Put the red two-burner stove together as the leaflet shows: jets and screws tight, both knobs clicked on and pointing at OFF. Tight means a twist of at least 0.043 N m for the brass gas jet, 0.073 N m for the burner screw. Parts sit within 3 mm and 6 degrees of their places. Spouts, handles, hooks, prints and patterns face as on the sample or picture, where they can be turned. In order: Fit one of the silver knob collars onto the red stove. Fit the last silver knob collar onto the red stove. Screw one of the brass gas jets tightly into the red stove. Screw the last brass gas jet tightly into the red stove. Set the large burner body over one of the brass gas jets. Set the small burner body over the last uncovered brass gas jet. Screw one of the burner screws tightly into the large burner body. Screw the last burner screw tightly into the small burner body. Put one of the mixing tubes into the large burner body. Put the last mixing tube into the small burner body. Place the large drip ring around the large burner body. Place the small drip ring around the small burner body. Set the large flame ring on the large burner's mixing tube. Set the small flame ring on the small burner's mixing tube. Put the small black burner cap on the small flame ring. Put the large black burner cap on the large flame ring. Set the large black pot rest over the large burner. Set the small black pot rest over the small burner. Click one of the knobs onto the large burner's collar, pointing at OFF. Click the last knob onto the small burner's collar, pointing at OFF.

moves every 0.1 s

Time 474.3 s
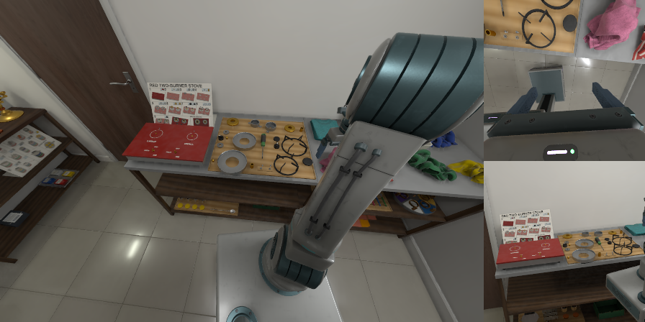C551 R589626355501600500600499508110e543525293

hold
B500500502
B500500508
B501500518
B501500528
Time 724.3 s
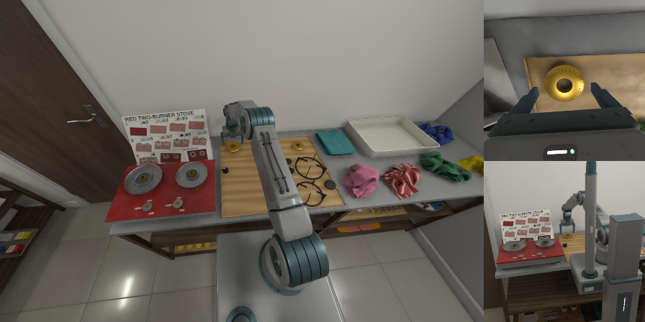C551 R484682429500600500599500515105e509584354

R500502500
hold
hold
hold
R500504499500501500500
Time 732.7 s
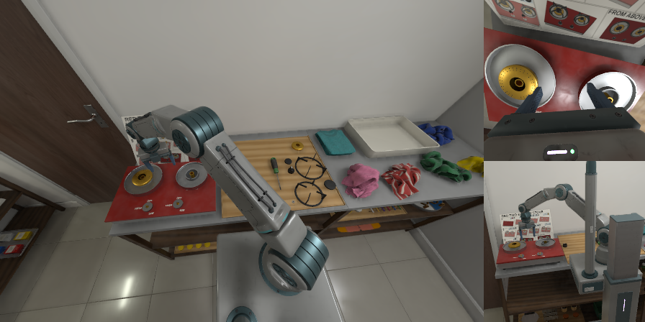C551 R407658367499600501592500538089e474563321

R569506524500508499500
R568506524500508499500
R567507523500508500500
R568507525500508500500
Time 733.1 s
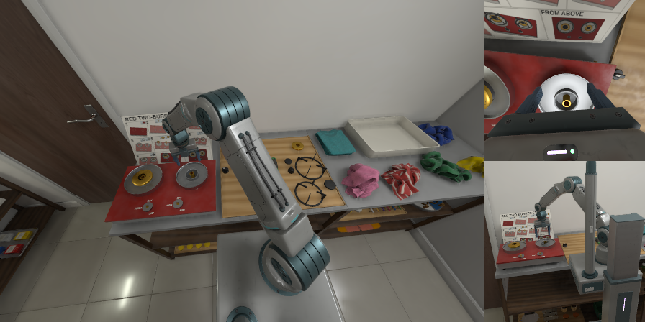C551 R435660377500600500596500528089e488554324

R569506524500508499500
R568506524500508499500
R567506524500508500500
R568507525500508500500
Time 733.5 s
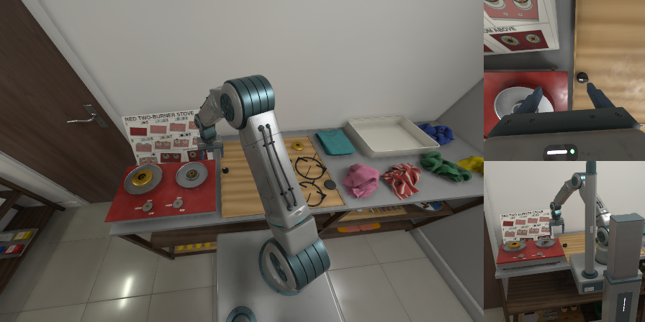C551 R460663385500600501598500518089e501550328

R568507524500508500500
R568506524500507500500
R567506525500507500500
R568506525500508500500
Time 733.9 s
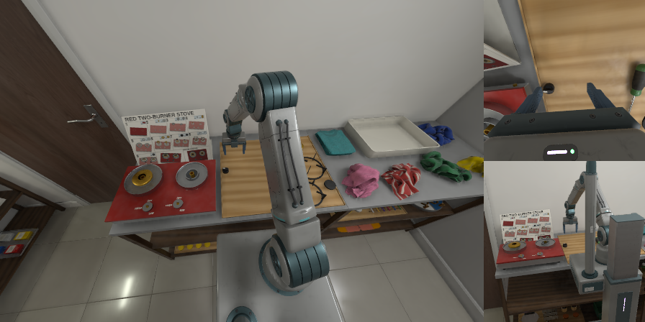C551 R491666397500600500600500506089e514550333

R568507524500508500500
R568507524500508500500
R567507524500508499500
R567506525500508499500
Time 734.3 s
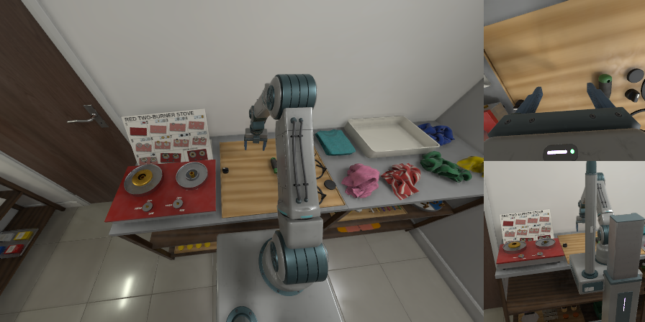C551 R516668405499600500600501496089e527554339

R568506524500508500500
R568506524500508500500
R568507525500508500500
R567507525500508500500
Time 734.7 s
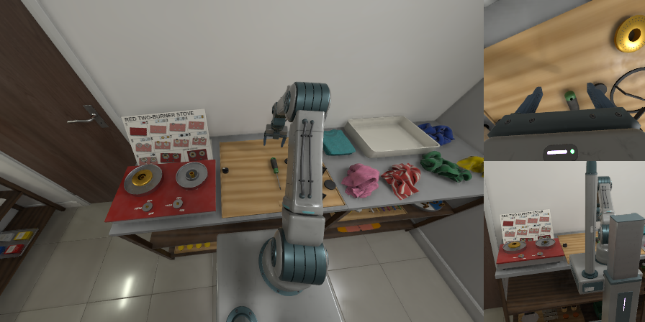C551 R547671416500600500599500483089e540562344

R568507524500508500500
R567506524501508500500
R561506522501507500500
R553507519500506500500
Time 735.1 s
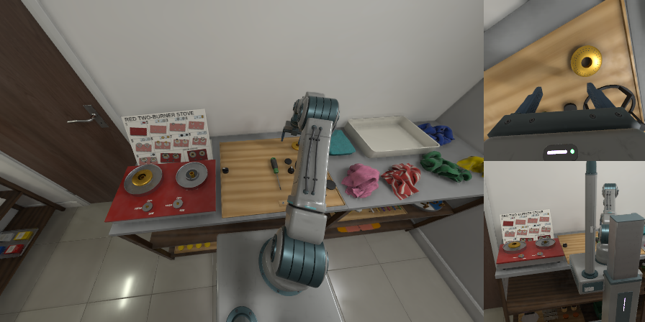C551 R574674425499600500596501472089e553575350

R541510515500504500500
R530514511500503499500
R516514506501502499500
R507513503
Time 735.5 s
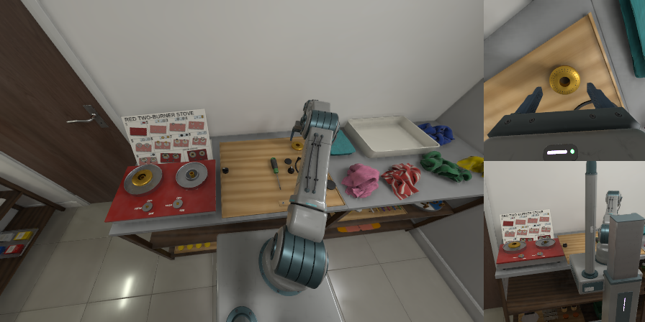C551 R587678430500600499595500468089e560587353

R501511501
R500510500
hold
hold
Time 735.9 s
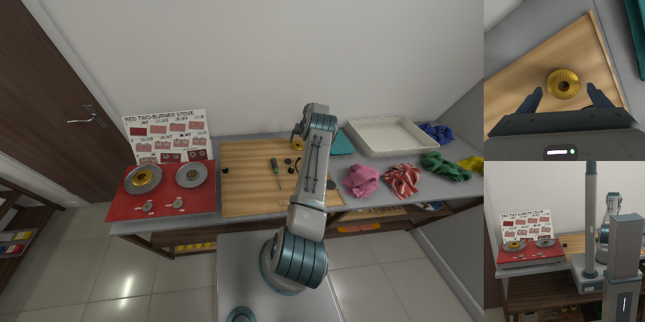C551 R588683430500600500595500468089e560589353

hold
hold
hold
R499505501
R499509501
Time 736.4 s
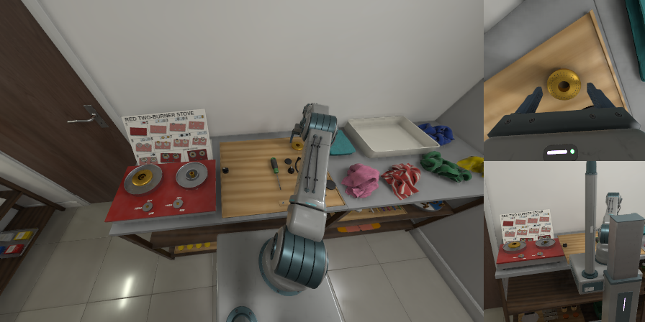C551 R587684430500600500595500468089e560590354

R499511501
R499510500500501500500
R499509500
R500509500
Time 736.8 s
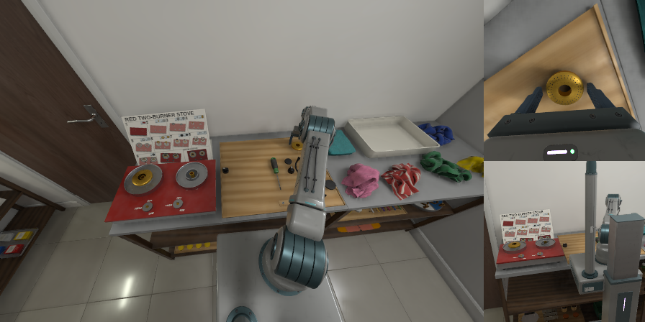C551 R587687430500600500594500467089e560593354

hold
hold
hold
R500500500500500500460
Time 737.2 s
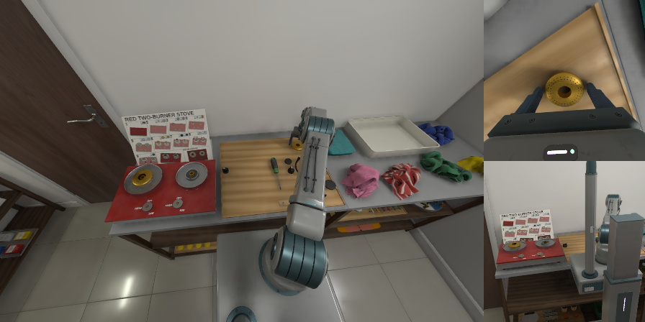C551 R587689430500600500594500467088e561593355

R500500500500500500460
R500500500500500500460
R500500500500500500490
R500500500500500500490
R500500500500500500490
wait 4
R491487496500499500500
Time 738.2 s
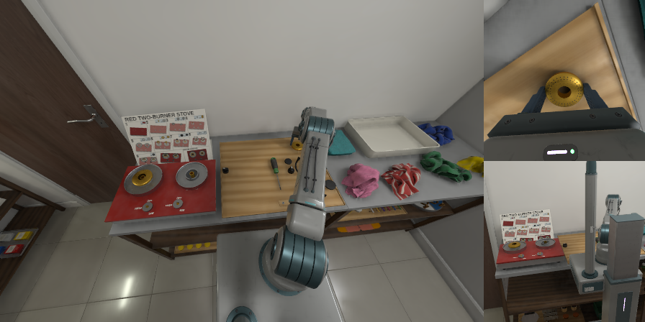C551 R587689430500600500594500467073e560593355

R480476491500497500500
R462473483500494500500
R448482476500492500500
R438487472499491500500e473454485
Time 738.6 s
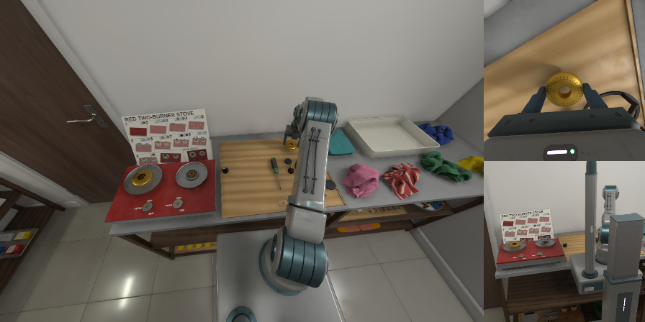C551 R570680423500600500597500475073e553577351

R435487470499491500500
R435487470499491500500
R436488470500491500500
R435488471500490501500
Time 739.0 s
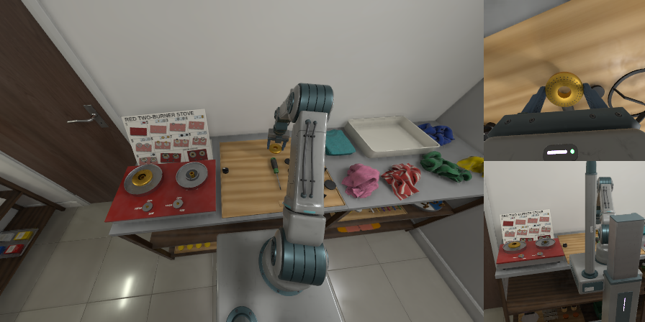C551 R547676412500600500599500487073e541561344

R436488470500490501500
R436488471499490500500
R436488471499491500500
R435488471499491500500
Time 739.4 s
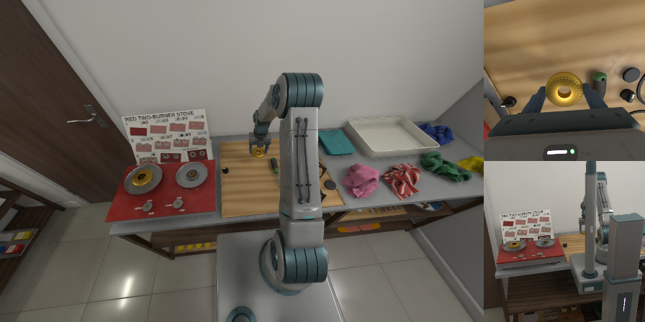C551 R517670399500600500600500502073e529552337

R436488470500491500500
R436488470500491500500
R436488471500490500500
R436488471500490500500
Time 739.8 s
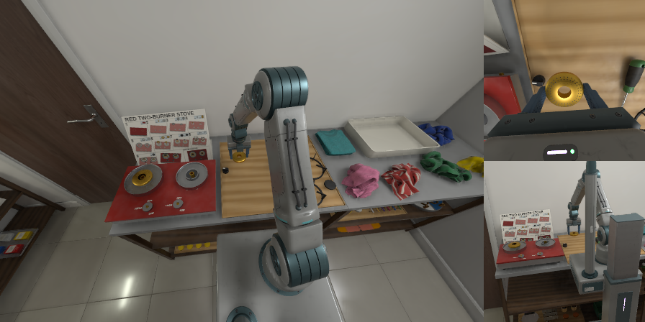C551 R491666388500600500599500516073e516546330

R436488471500491500500
R436488470500491500500
R436488471499490501500
R437488471499490501500
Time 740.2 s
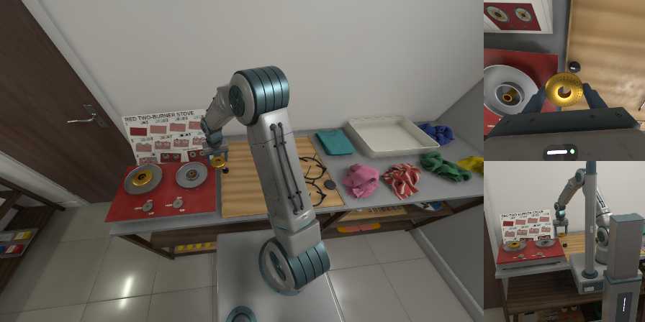C551 R464661376500600500596500529073e505544323

R438489472500491500500
R444490474500492500500
R450492477500493500500
R461499483500494501500
